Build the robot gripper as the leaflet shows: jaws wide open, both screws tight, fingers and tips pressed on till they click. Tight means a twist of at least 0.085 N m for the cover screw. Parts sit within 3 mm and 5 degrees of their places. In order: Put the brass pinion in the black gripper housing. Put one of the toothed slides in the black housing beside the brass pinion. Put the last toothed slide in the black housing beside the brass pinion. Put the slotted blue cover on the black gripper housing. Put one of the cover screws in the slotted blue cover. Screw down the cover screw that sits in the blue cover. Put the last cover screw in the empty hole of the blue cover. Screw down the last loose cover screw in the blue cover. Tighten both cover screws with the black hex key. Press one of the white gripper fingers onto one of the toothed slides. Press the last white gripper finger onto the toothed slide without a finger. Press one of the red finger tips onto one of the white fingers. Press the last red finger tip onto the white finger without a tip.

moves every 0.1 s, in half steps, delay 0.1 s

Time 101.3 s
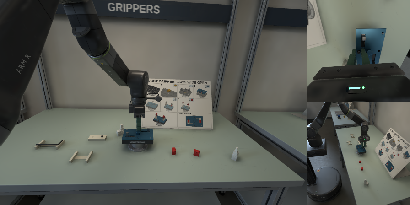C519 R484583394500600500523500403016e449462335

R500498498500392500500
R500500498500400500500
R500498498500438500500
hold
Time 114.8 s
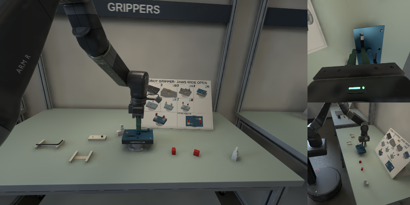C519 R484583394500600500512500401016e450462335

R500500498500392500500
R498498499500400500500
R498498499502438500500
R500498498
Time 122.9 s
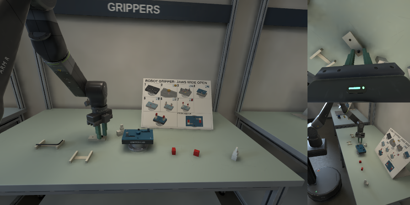C519 R439595396500600500546500589024e426464340

hold
R500498498500500500476
hold
hold
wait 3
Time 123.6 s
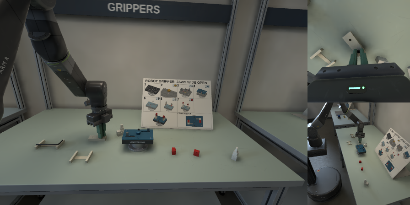C519 R439595396500600500546500589009e426464340

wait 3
R500490498
R501476498
R511450495500494500500
R524428488500488500500
R544422478500482500500
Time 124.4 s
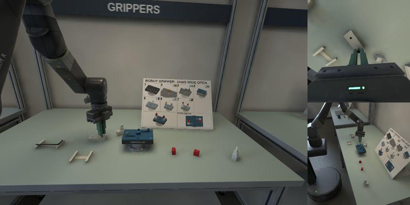C519 R440590396500600500544500590009e426461337

R565430471500478500500
R580446465500476500500
R585458462500476500500
R589468461500476500500
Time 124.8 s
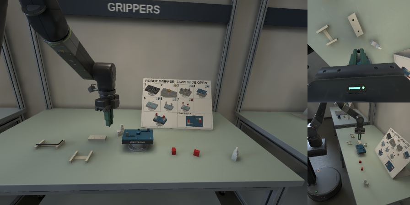C519 R453575391500600500529500596009e433452326

R593478460500474498500
R592492458500472498500
R587506459500472498500
R568524468500476498500
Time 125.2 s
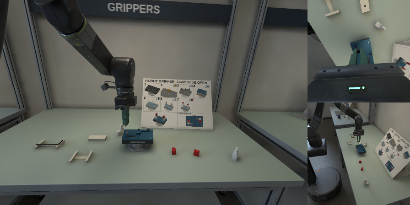C519 R474570382500600500510500600009e442450321

R545536480500482500500
R520530491500490500500
R505516495
R499506496
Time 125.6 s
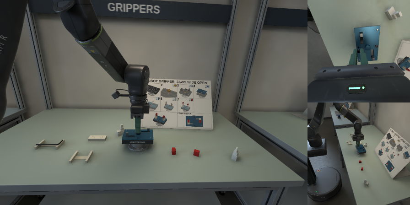C519 R485576378499600500496500600009e449452323

R498502499
hold
hold
hold
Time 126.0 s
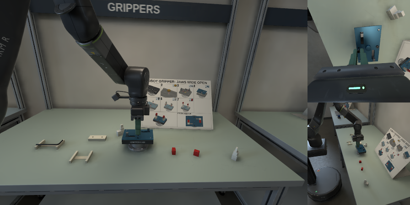C519 R485578378500600500496500600009e449453324

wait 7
R498502499500498500500
R497504497
R500506498
R500508498
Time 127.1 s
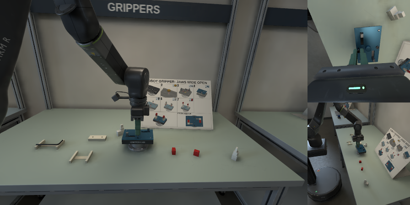C519 R485578378500600500495500600009e449453324

R500510498
R498510499
R497508497
R499508496
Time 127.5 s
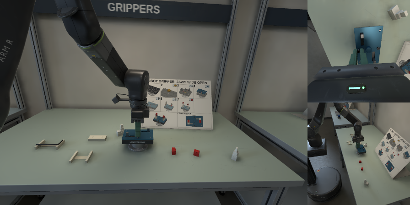C519 R485580378500600500495500600009e450454325

R500508498
R500508498
hold
R500498498
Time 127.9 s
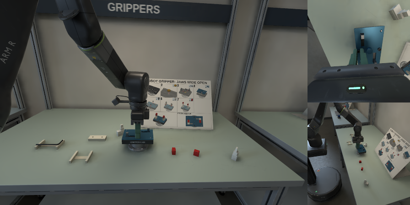C519 R485582378500600500495500600009e450455326

hold
hold
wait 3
R500498498500538498500
R500498498500576498500
